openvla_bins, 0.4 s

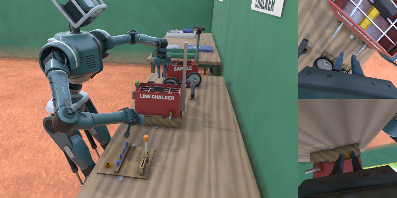R -59 129 1370, 16 23 96, -98 -6 18, 23. L 84 -148 1629, 2 96 29, -97 10 -24, 24. Base. Camera 1459, 0 -92 -38

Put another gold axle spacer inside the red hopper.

129 125 133 128 125 127 0 128 128 128 128 128 128 55 128 128 128
